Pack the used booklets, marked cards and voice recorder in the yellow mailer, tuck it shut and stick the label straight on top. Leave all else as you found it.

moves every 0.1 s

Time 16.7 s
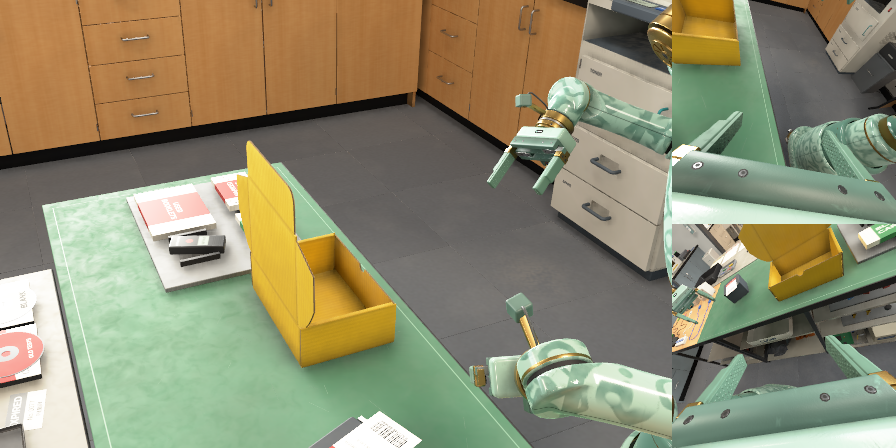C530 R582664564443557441448531580110e677643563 L563673449502562578600493503110e631636384

hold
B500499500
B501495500
B502490500
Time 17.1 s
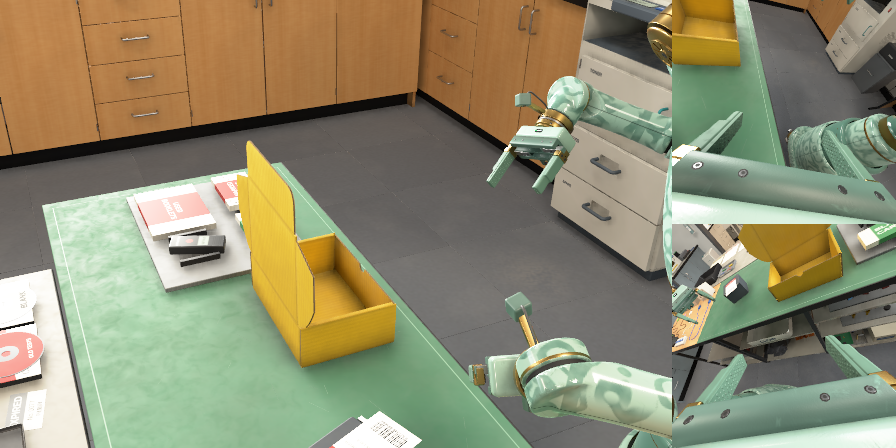C530 R582664565443557441448530580110e677643564 L563673450502562579600493503110e631636385

B503485500
B503480500
B504475500
B505470500
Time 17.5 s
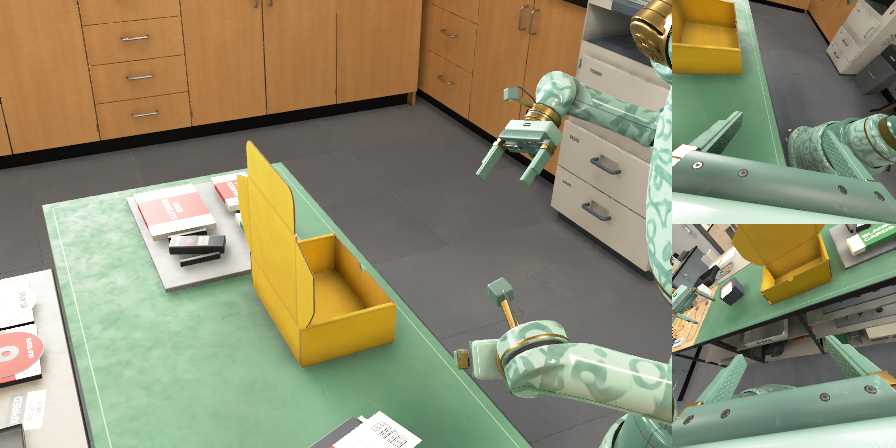C530 R577664574443557441448531580110e673643571 L558673459502562578600493503110e627636392

B506466500
B507462500
B507458500
B507454500
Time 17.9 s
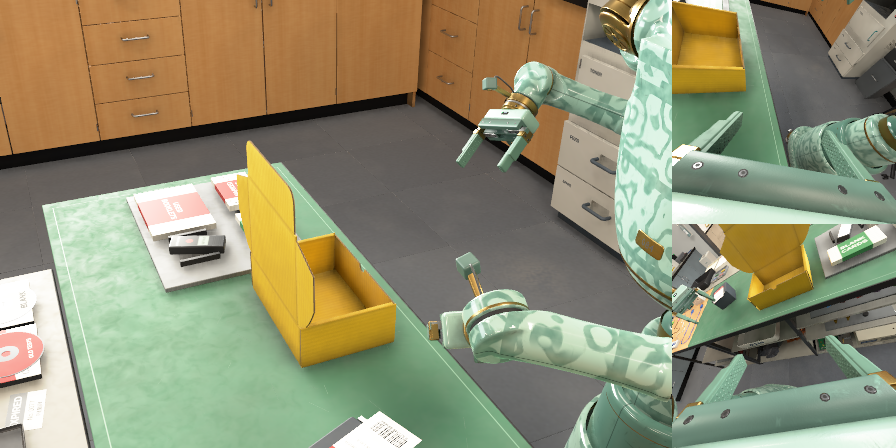C530 R569664589443557441448531580110e665643586 L550673474502562578600493503110e619636407

R500500501 B508451500
B509449500
B509446500
B510444500
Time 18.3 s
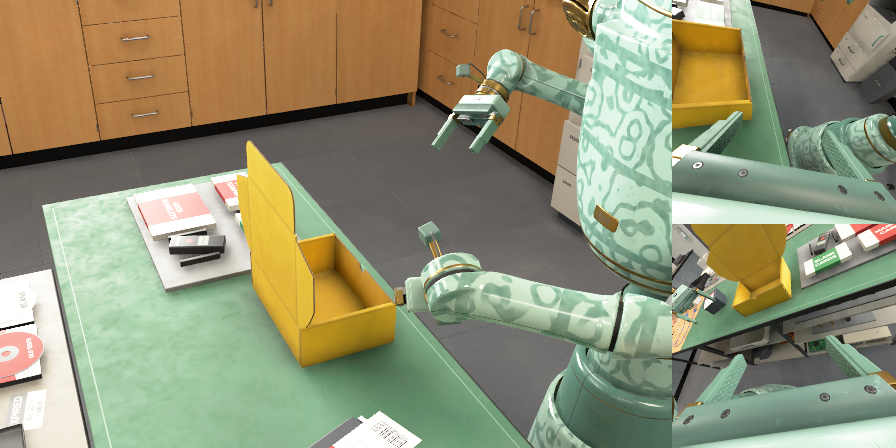C530 R558664610443557441448531580110e655643606 L539673495502562578600493503110e609636427

B510442500
B510440500
B510439500
B510439500
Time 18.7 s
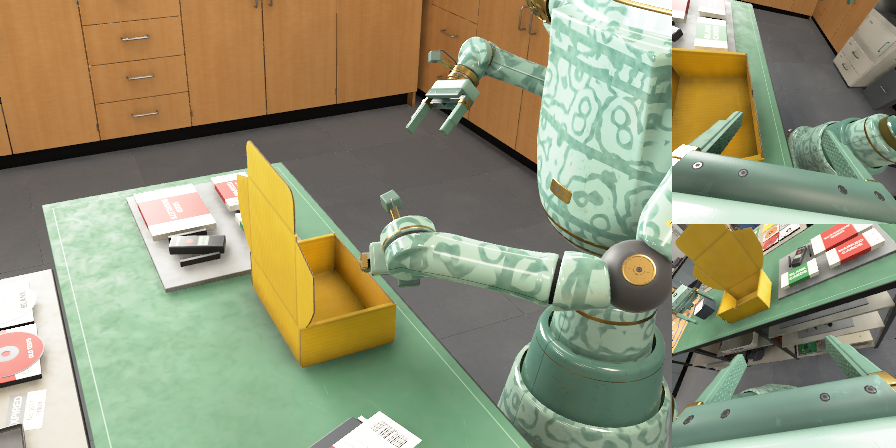C530 R546664634443557441448531580110e643643630 L527673518502562578600493503110e597636451

B510440500
B511440500
B511440500
B510441500
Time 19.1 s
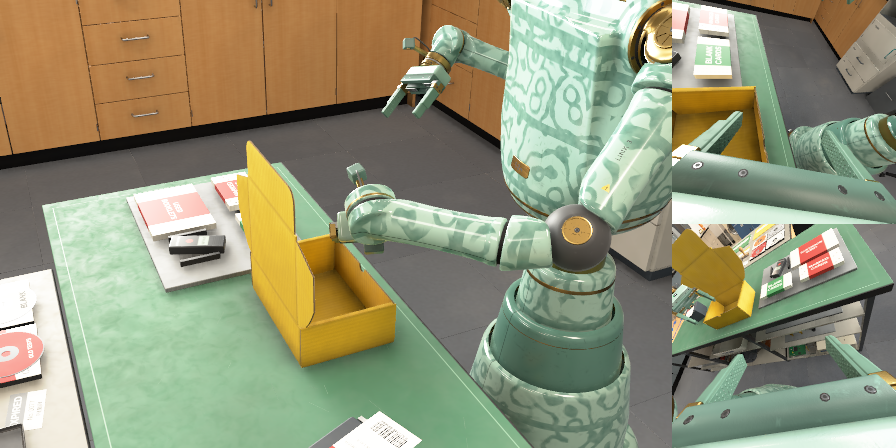C530 R534664657443557441448531580110e630643653 L514673542502562578600493503110e584636474

B509443500
B509445500
B509448500
B509451500
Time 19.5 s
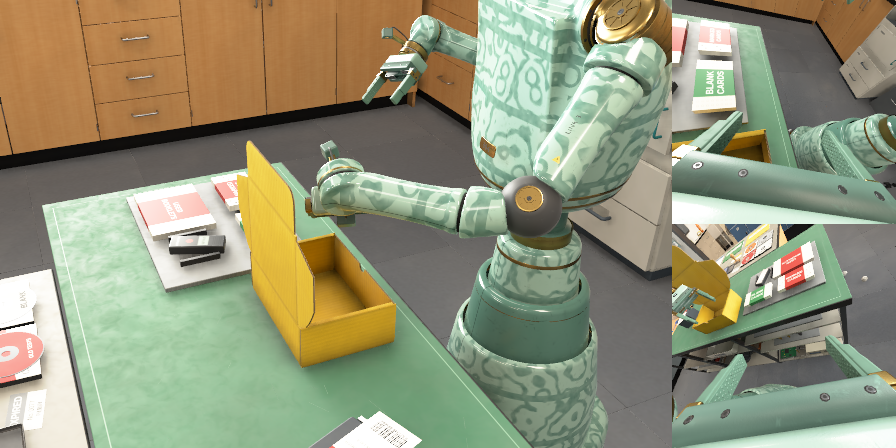C530 R523664678443557441448531580110e619643675 L503673563502562578600493503110e573636496

B508454500
B507457500
B507460500
B506464500
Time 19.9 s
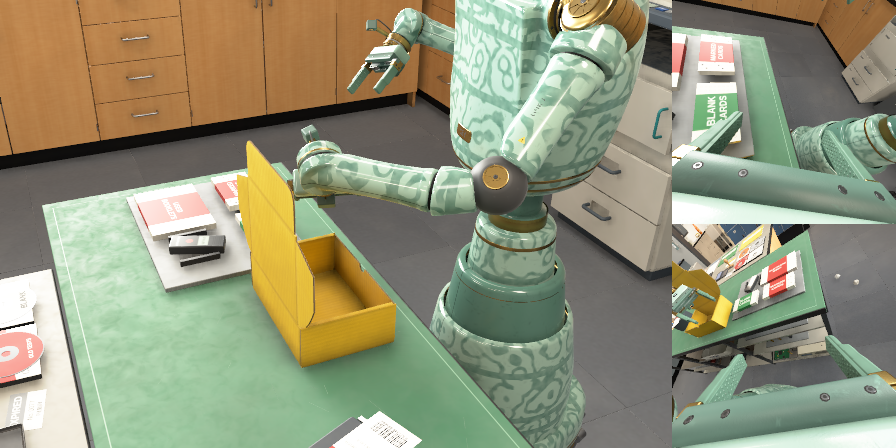C530 R515664693443557441448531580110e610643692 L496673578502562578600493503110e564636513

B505469500
B504474500
B504479500
B503483500
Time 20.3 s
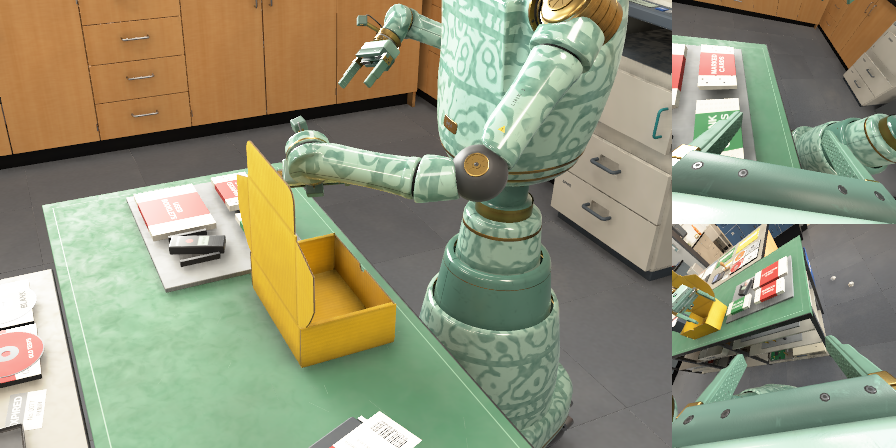C530 R509664705443557441448531580110e604643703 L490673589502562578600493503110e558636524

B502488500
B501493500
hold
L501499499
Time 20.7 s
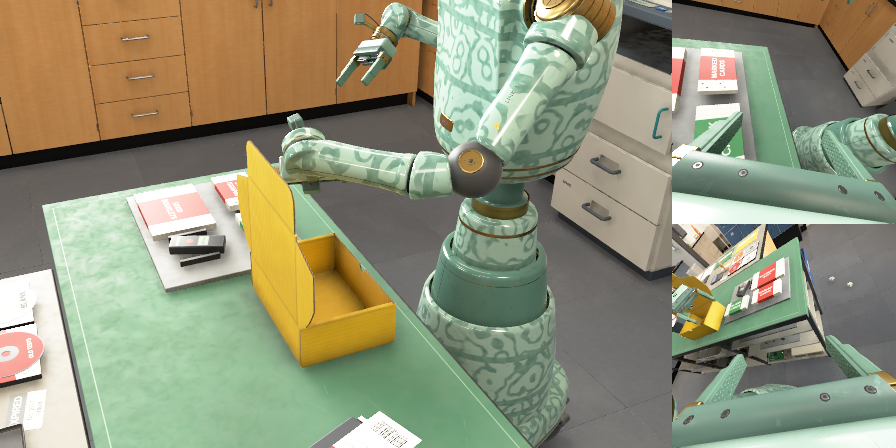C530 R508664707443557441448531580110e603643706 L489673592502562578600493503110e557636527

hold
hold
hold
R481506489504500497491 L492502502497489496488
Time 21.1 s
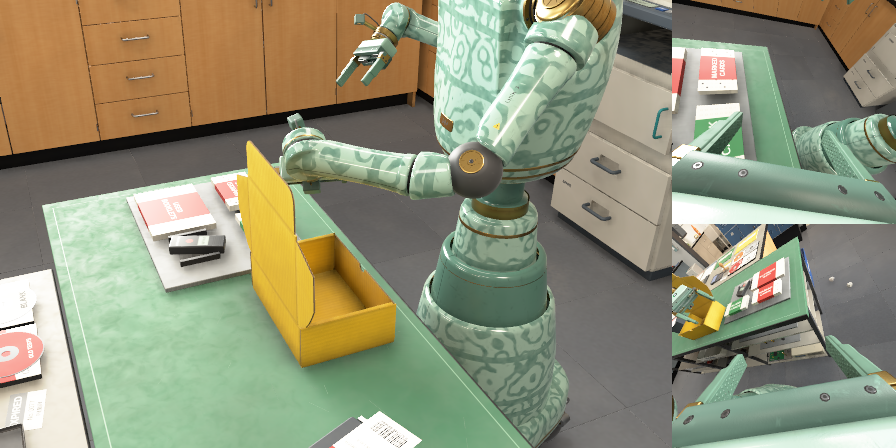C530 R508664707443557441448531580110e603643706 L489673592502562578600493503110e557636527

R461512477508500493482 L484505504493478492476
R453514473509501492500e458517511 L480507505492473490500
R453514474509501492490e453516509 L480507505492473490487
R454512474509501493500e450510516 L482506504492473490500
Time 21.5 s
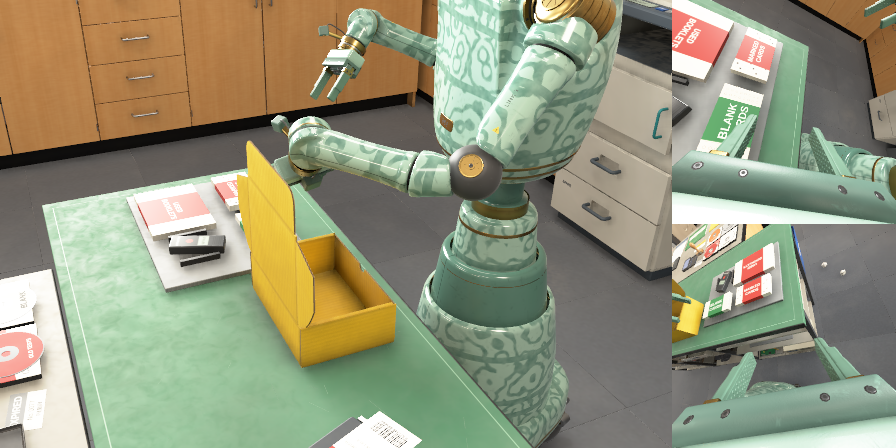C530 R489670696450570449451526583082e586649710 L481676594484571569590482539073e558639530

R454512474509501493491e448500527 L482506503491473490488
R453513474509501492500e443493532 L482506503491473490500
R453513474509501492491e436487530 L482505503492473490488e487495511
R454513473509501492500e432484522 L483506503492472490500e481488506
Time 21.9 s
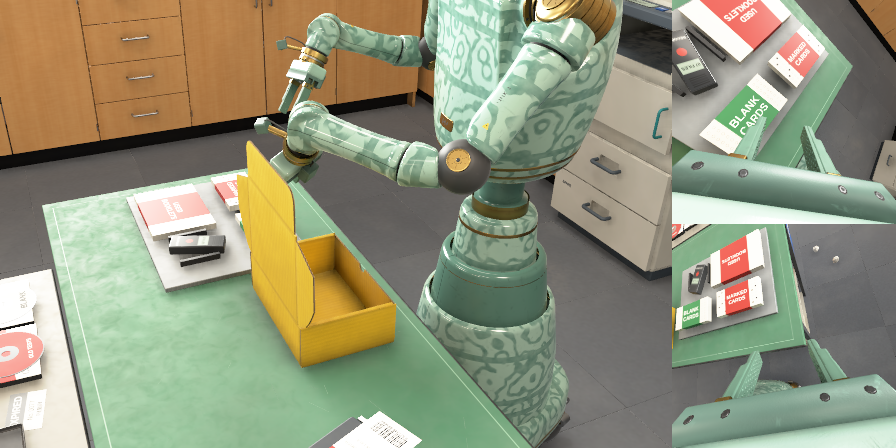C530 R467676683460583461455519587064e561647722 L472679595471583548559476577049e554638535

R455513473509500492491e429481513 L483506502491472490488e476482505
R455513474509500492500e428479502 L484506501491473490500e473478508
R454513475509501493490e430478490 L484505501492473490487e472475512
R454512474509501493500e433478479 L485505501492472490500e471473517
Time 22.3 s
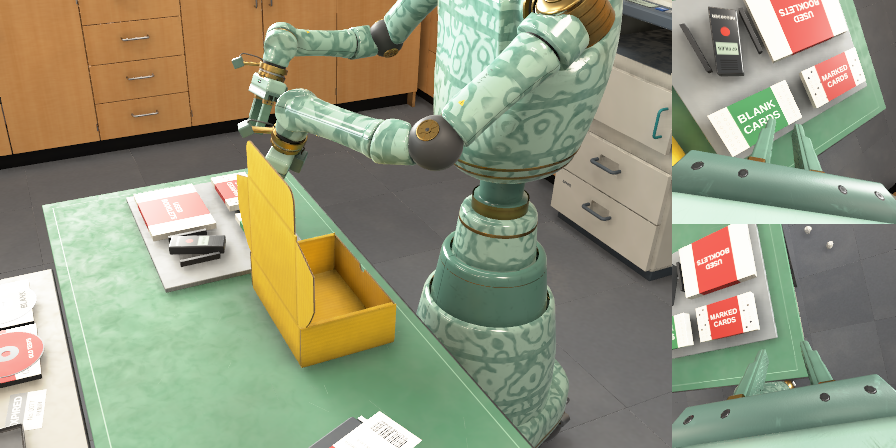C530 R447682671470592473457512590045e530639723 L465681596469592525520481596024e542629539

R454512474509501492491e436477468 L486504501492473490488e470471523
R454512474509501492500e440476458 L486504501492473490500e472470530
R456511474509500493491e446474450 L486504502492473491488e475471538
R463508478508500494500e457475450 L489503502493478492500e481476539
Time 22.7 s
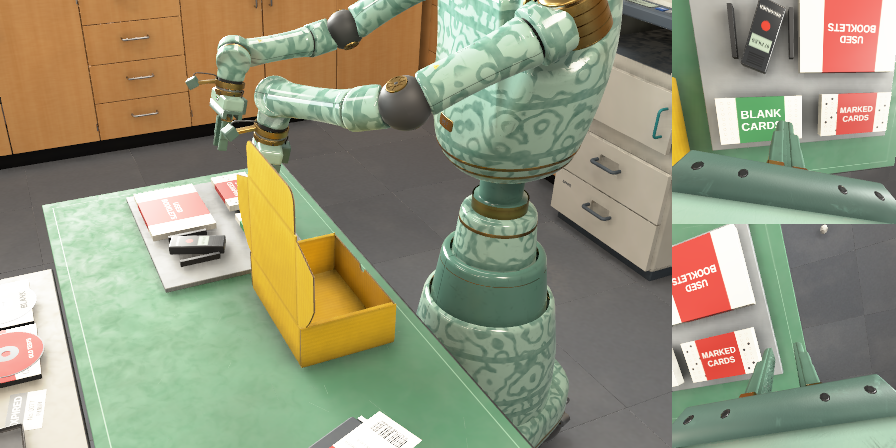C530 R430687662480597485459505591027e504628705 L459684597477597505483490598000e530617552

R470506482506500496500e467476452 L492501502495483494500e487481537
R474506484505500496500e473475447 L493501501495485495500e492484540
R480504487504500497500e480477451 L494500501496488496500e496488538
R490501493e491487473 L497499501498494498500e499494521
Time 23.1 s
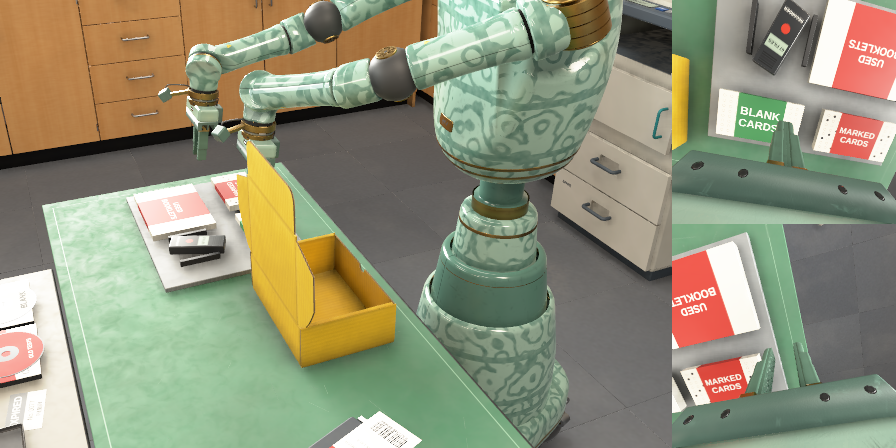C530 R418690655486599493459501591027e492618683 L456685598486599494460500592000e526610569

hold
hold
L501500500
hold
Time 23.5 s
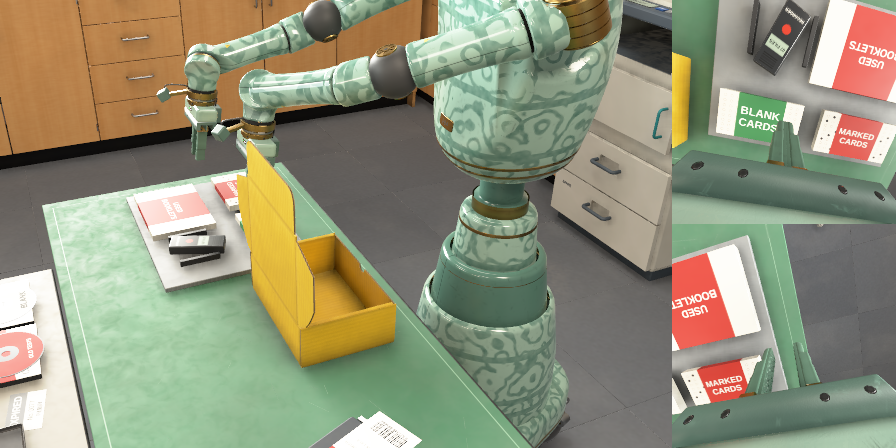C530 R417690655486599493459500591027e492617682 L456685598486599493460500591000e526610570

R500499500
Re500503504 L501499500
hold
Re500507507 Le497504492
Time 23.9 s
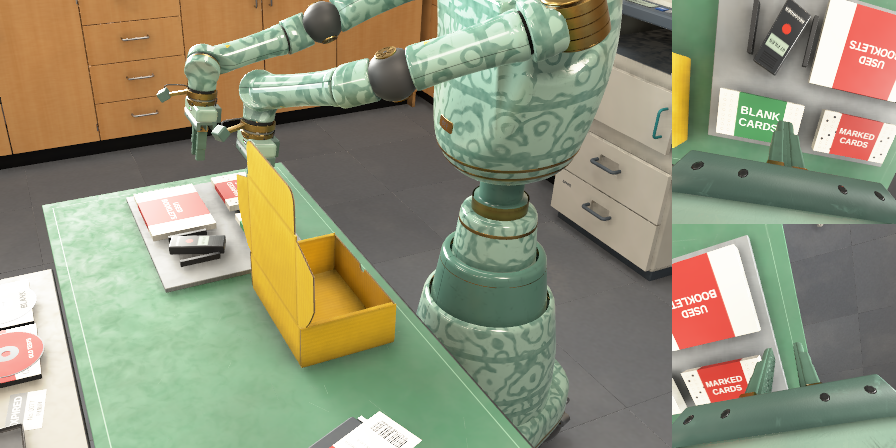C530 R417690655486599493459500591027e492618683 L456684598486599494460500592000e526610569

Re499508509 Le497504491
R501499500e499509510 L500499500e496505490
Re498508510 Le496505490
Re498509510 L501499500e495507489
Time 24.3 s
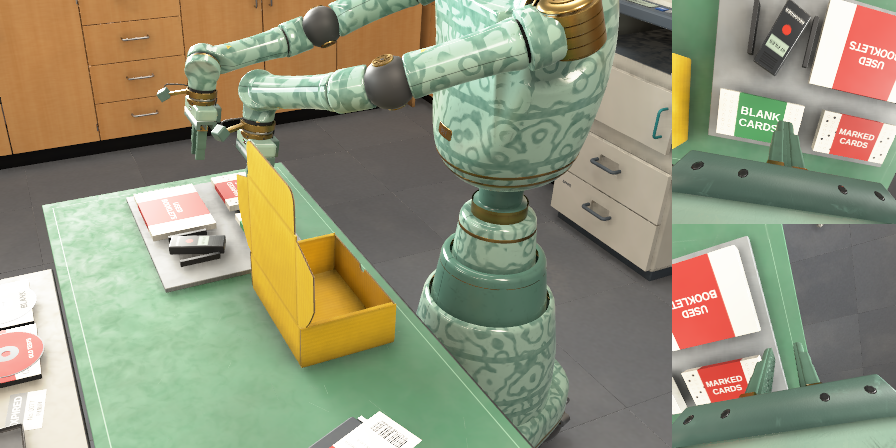C530 R418690655486599493459500591027e491622687 L456685598486599493460500592000e524612565

Re497510511 Le495507489
Re497511511 Le494507488
R500498500e497512511 Le494507489
Re496512511 Le494508489
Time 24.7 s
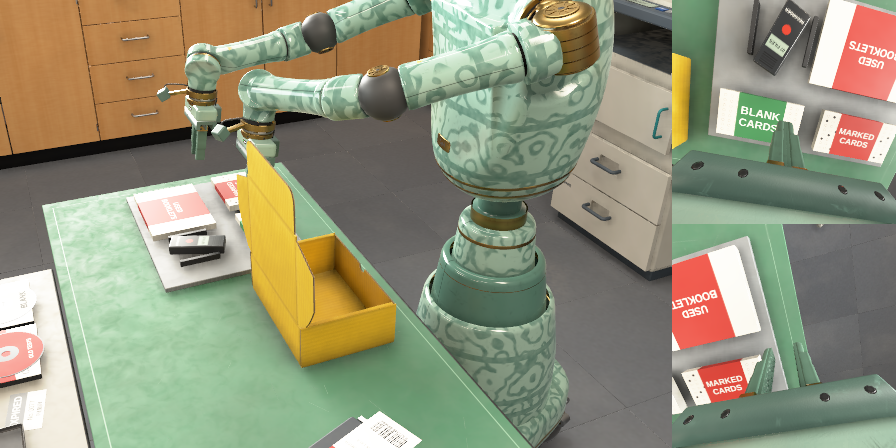C530 R417689655486599493459500591027e490627691 L456684598486599493460500592000e522616560

Re496512511 Le493509489
R501499500e495513511 Le493509489
Re495513511 Le493509489
Re494513510 Le492509489
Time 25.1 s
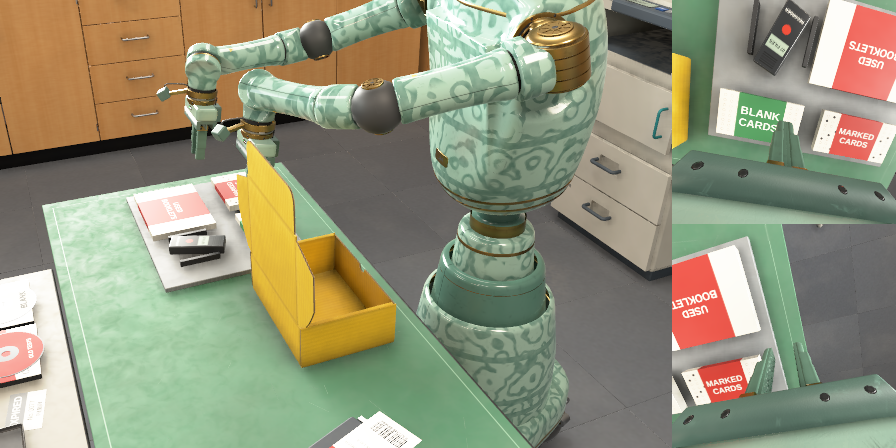C530 R417689655486599493459500591027e488632696 L456684598485599494460500592000e519620555

Re494513510 Le492509489
Re494513509 Le492509490
R500498500500500500500e494513508 Le492509491
Re493513508 Le492509492
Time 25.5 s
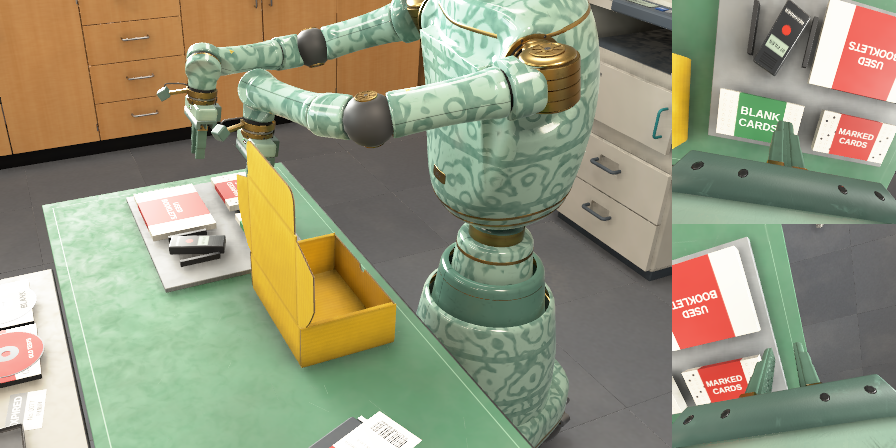C530 R417689655486599493459500591027e485638700 L456684598486599494460500592000e515624550

Re493512508 Le492509492
Re493512507 Le492509493
R501499500e493512507 Le492509493
Re493512506 L500498500e492509493
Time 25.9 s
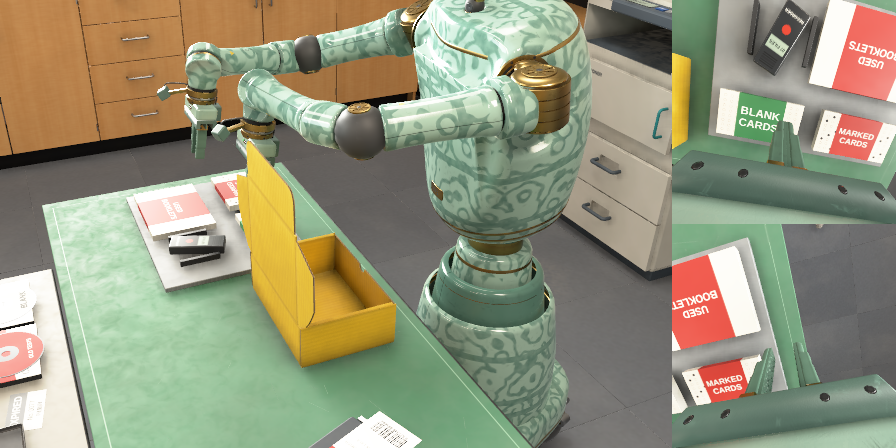C530 R418689655486599493459500591027e482643704 L456684598486599494460500592000e512628547

Re493512506 Le492509494
Re492511505 Le492508494
Re492511505 L501500501e492509494
Re492512505 Le492509495
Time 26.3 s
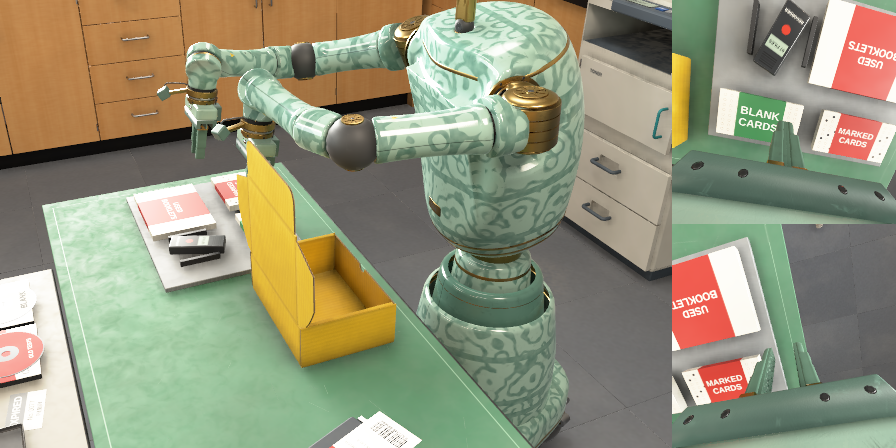C530 R418689655486599493459500591027e479648706 L456684598485599494460500592000e508632544

Re492512504 Le492509495
Re492511504 Le492508495
Re492511503 Le492508495
Re492511503 Le492508496
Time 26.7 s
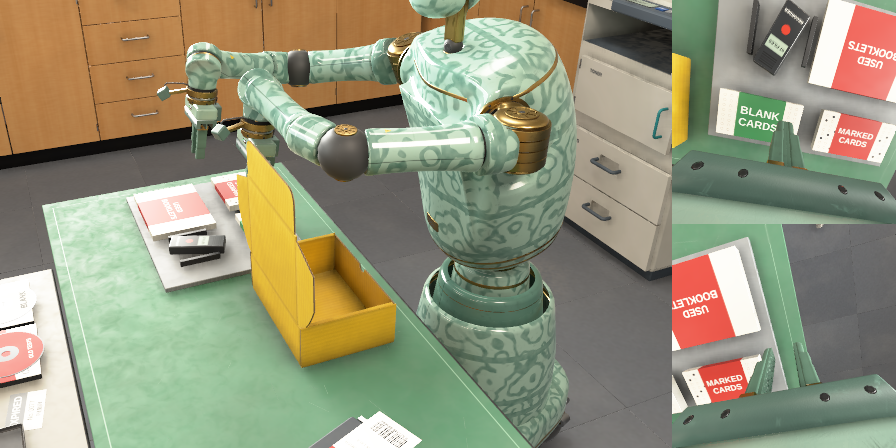C530 R418689655486599493459500591027e476654708 L456684598486599494460500592000e505635541

Re492511503 L500500500500499500500e492508496
R501500500e492511503 Le492509496
Re492511502 Le492509497
Re492510502 Le492508497
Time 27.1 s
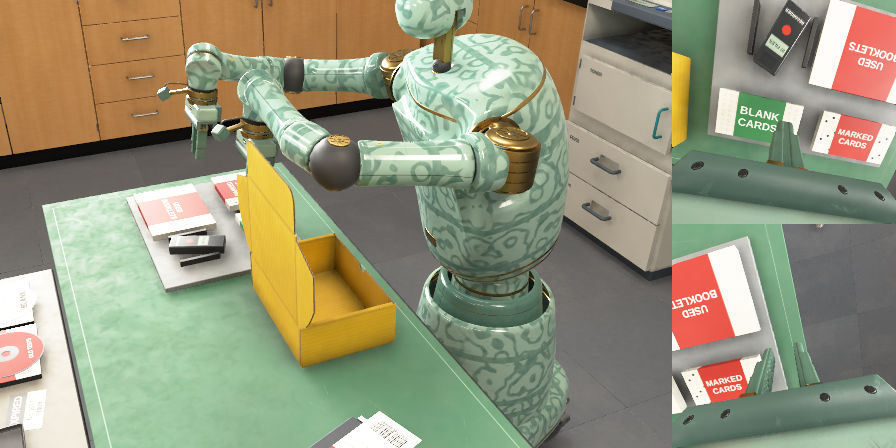C530 R418689655486599493459500591027e472659709 L456684598485599493459500591000e501639540

Re491510501 Le492508497
R500500500e491511501 Le492509497
Re492510501 Le492508498
Re493508501 Le494507498
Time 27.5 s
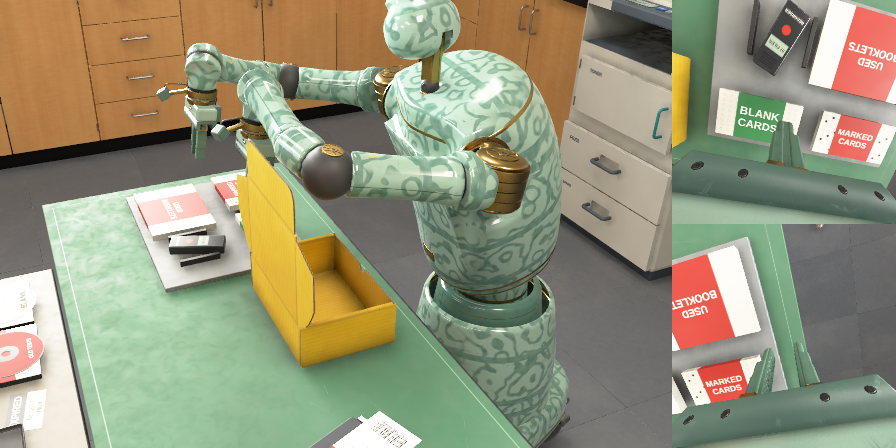C530 R417689655486599493460501591027e469663710 L456684598485599493459500591000e498643538

R501500500e494507500 Le495505499
R501500500501500500500e495506500 Le496505499
Re495505500 Le496505499
hold
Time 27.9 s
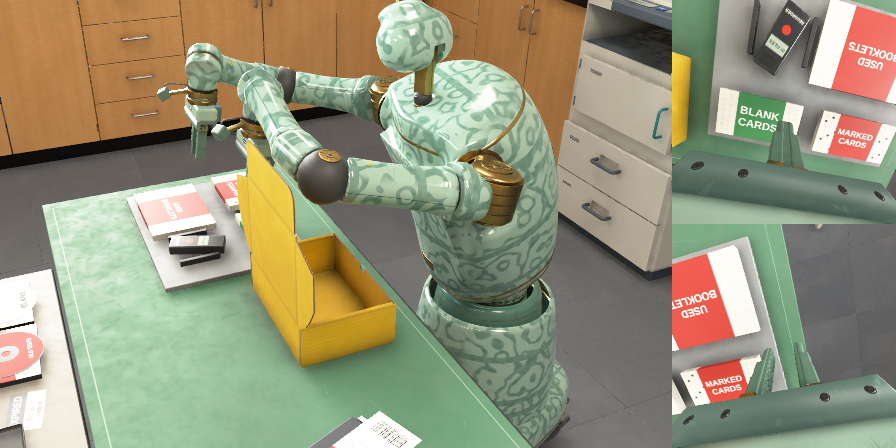C530 R417690655486599494459500591027e466666710 L456684598485599493459500591000e496645538

R501501500e497505500 L500501500e497504500
Re497505500 Le497504500
R500502500
Re498502500 Le499501500
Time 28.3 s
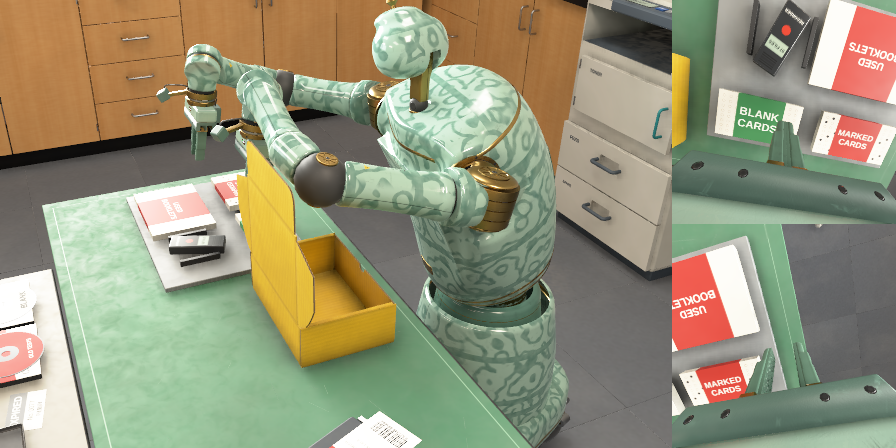C530 R417690655486599494460500591027e465667710 L456685598486599493459500591000e495646538

hold
hold
hold
hold
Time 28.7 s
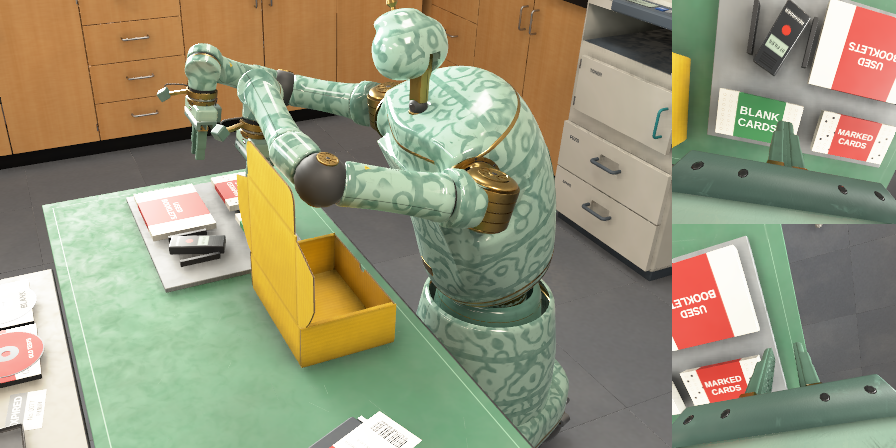C530 R418690655486599494460500591027e465667710 L456684598485599493459500591000e495646538

R491500496 L487505496
R480500493e492492488 L474510492
R476500492e492489486 L468513489501500499500
R478499492e493490486 L471511490
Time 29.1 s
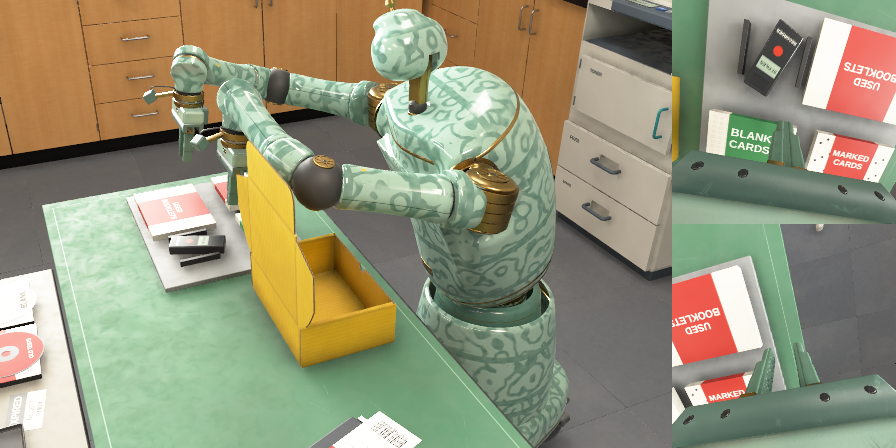C530 R411690653486599494460500591027e462665706 L446688595487599494459500591000e494648539

R487498495 L483505494
L494502498
hold
hold
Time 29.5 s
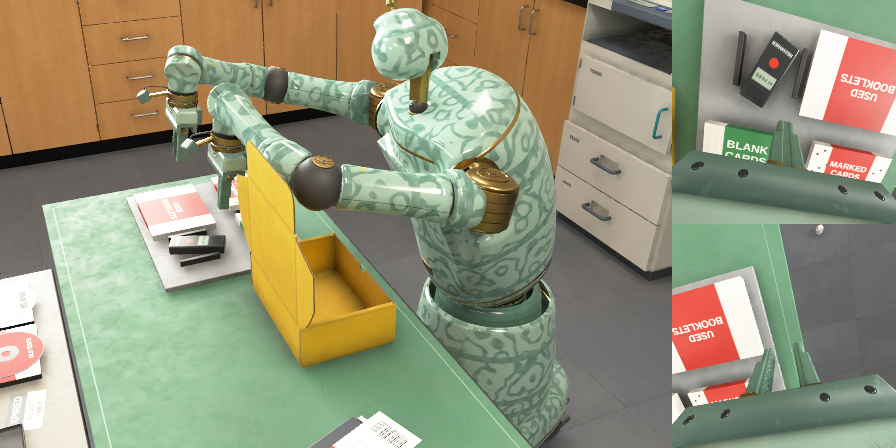C530 R407690652486599494460500591027e461663704 L442690593486599494459500591000e493649541

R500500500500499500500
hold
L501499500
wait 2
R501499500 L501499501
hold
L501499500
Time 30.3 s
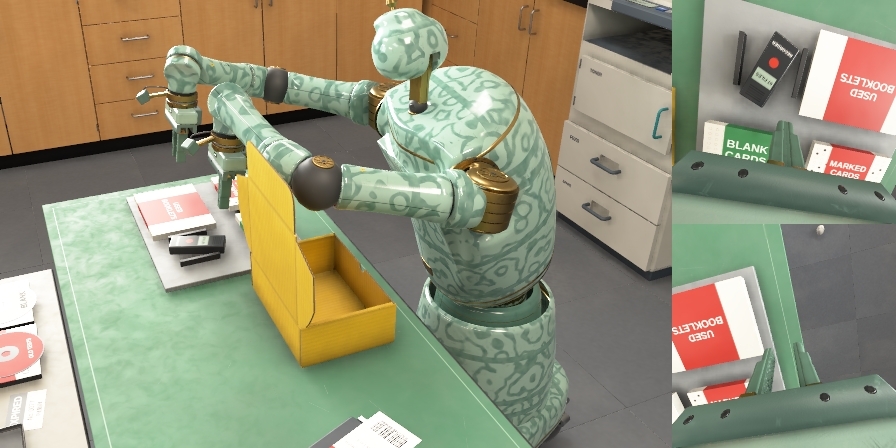C530 R407690651486599494459500591027e461663703 L442690593486599494459500591000e493649540

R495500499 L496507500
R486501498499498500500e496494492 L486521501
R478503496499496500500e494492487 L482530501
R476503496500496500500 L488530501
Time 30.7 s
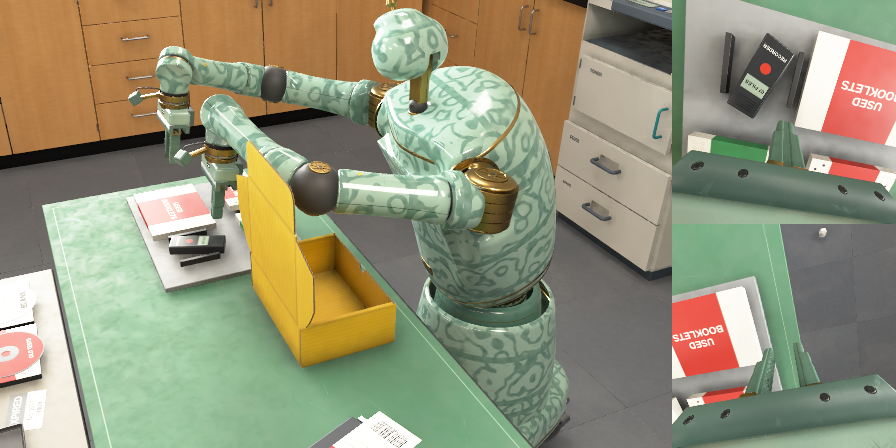C530 R401691651487599493456501590027e460661700 L437697594487599494459500591000e492654543

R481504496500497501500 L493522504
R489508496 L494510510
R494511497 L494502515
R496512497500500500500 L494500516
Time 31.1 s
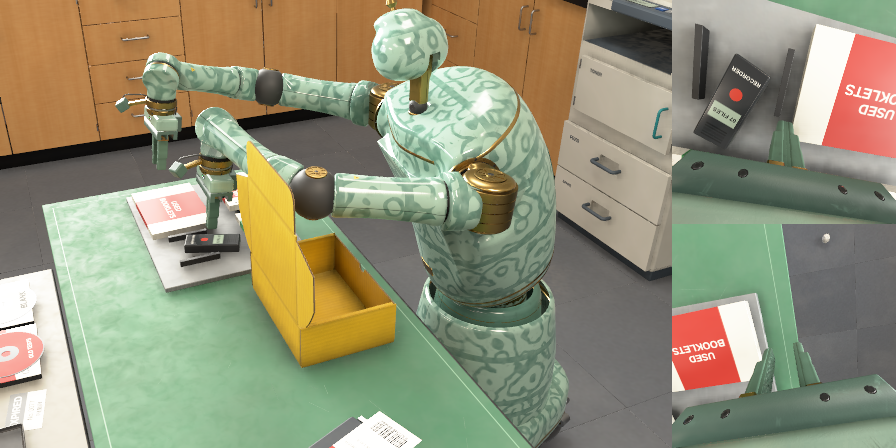C530 R395694649486599492454500589027e458662695 L434703597487599494459500591000e491658548

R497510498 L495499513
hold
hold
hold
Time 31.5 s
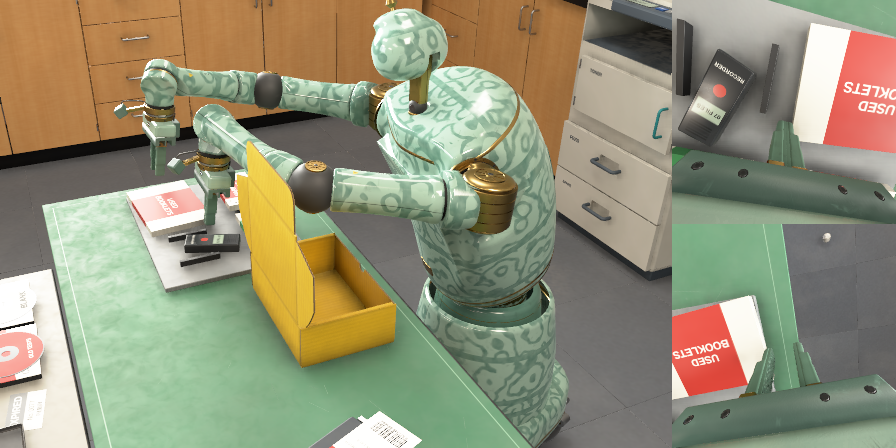C530 R394697648486599492454500589027e457663694 L433703600487599494459500591000e491657553

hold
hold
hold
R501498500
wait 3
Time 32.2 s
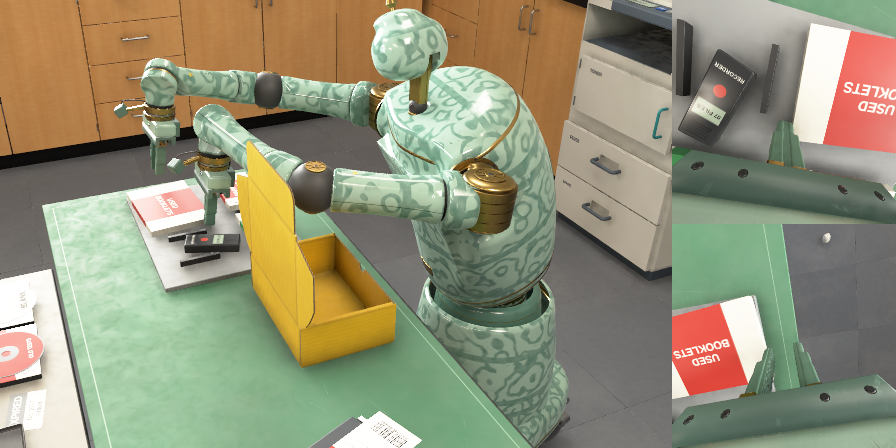C530 R394696648486599492454500589027e457663695 L433703600486599494459500591000e491657553

R500506499500499500500 L493500494500496500500
R499513497500498500500 L484500488500492500500
R499516497 L480500488500494500500
R500513497 L480499491
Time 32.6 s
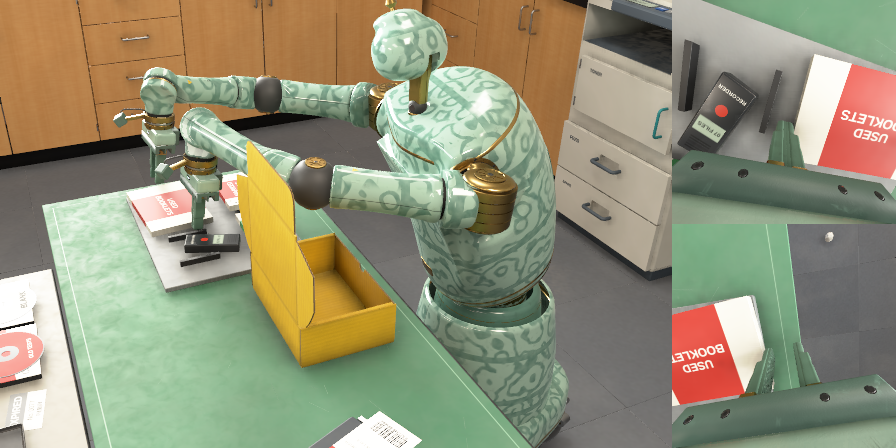C530 R394702647487599492452500588027e457666694 L426704596488599493452500588000e491657556

R503507494 L486498498
R505502491 L492499505
R504500494 L497499506
hold
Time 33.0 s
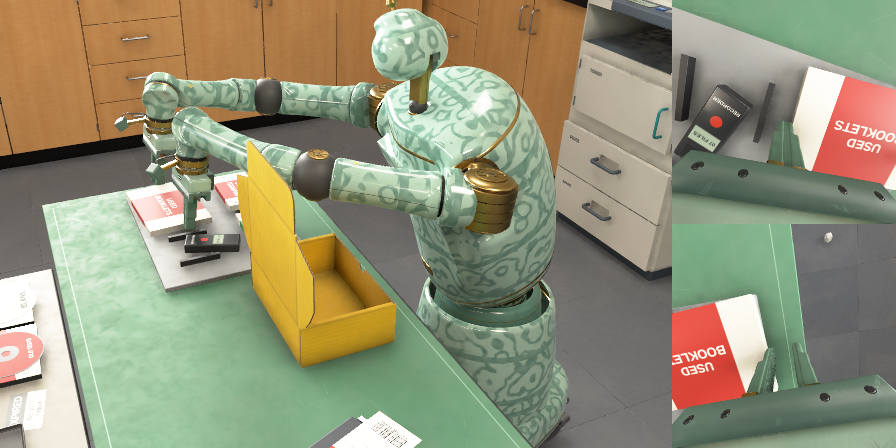C530 R394703646486599493453499588024e457667694 L423704596488599492452501588000e491657564

hold
R508490495 L503488506501501502500
R514479494 L508478506
R525473491 L518474503
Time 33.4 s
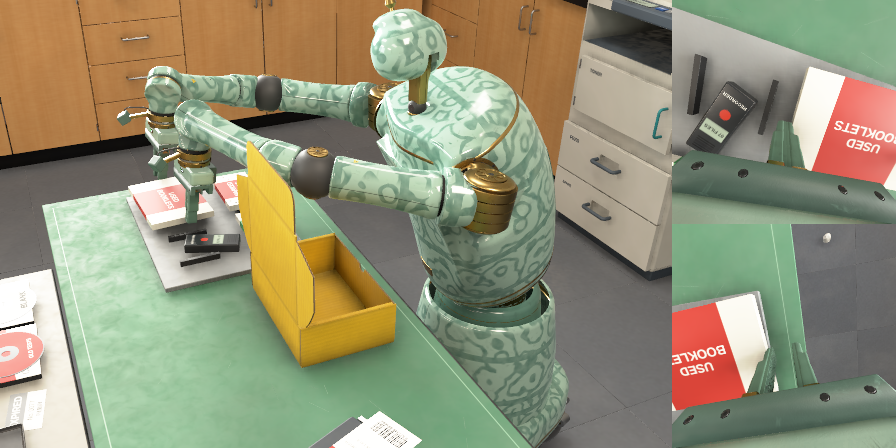C530 R397698646485599494453498588023e457665695 L425698596487599492452501588000e491654561

R534476488499500499500 L528477499501502501513
R544481484 L538481492501503500500
R552483481498500498500 L546483488502503500512e506496448
R555483480498501498500 L550483487502503501500
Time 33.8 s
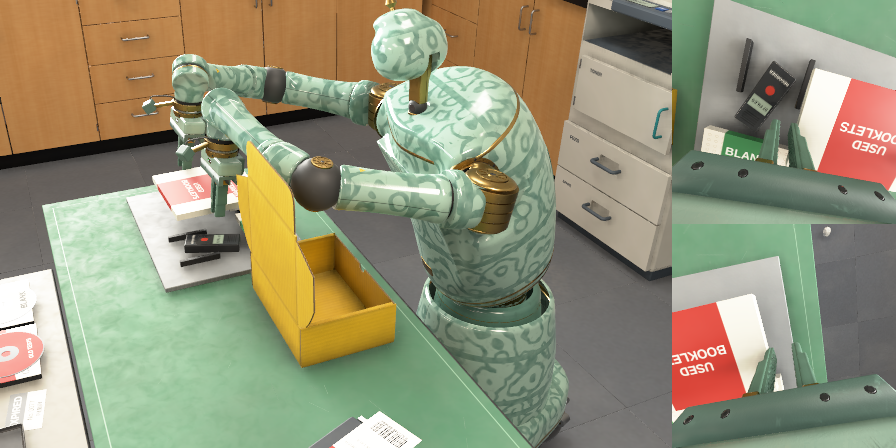C530 R414691642485599495455497589023e460662701 L442691589487599491454502589014e493650541

R556484480 L549484488502503501509
R555484481497501498500 L548484488502503500500
R555484481 L547484488502503500509
R553485480498500499500e499489496 L546484487502503500500
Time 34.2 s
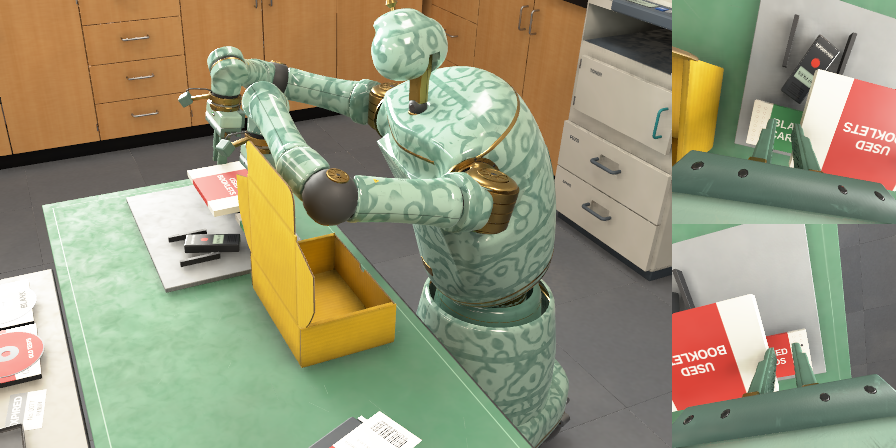C530 R436685636485599495458498591023e461660703 L463685582486599491457502590022e499647524

R551486478498500499500e497486490 L544485485
R546488473498500498500 L540487480503502500500
R541490468498500498500 L535490476
R535493461498500499500e489491465 L530493469502502500500
